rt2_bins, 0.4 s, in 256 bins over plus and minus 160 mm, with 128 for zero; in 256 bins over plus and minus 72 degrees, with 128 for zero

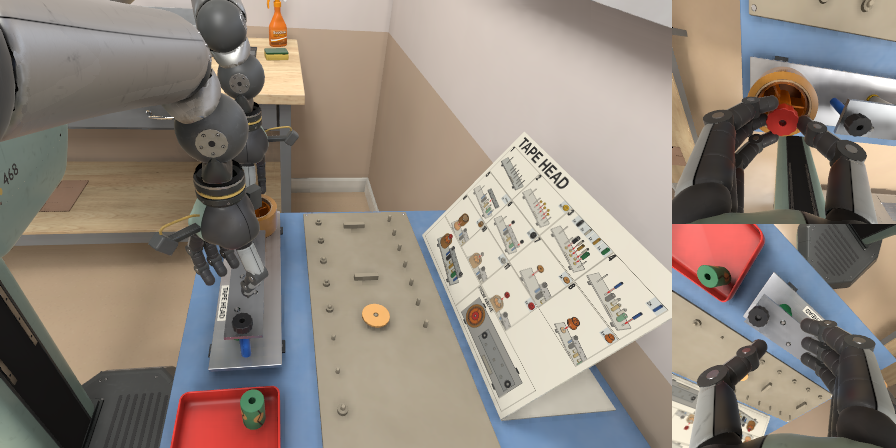R 407 -123 146, 1 0 -100, -70 71 -1, 39, tips 0 -29 145, 23 27 147, 0 28 147, -23 27 146. L 418 147 108, 1 -1 -100, 6 -100 1, 31, tips 0 23 144, 23 -15 144, 0 -26 147, -23 -12 144. Base. Camera 476 -539 583, 14 77 -63, 99 -12 7

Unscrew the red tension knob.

0 128 128 128 128 128 128 175 128 128 128 128 128 128 128 128 128 128 128 128 128 129 128 128 129 218 220 128 135 131 128 125 129 128 124 129 128 125 129 128 128 128
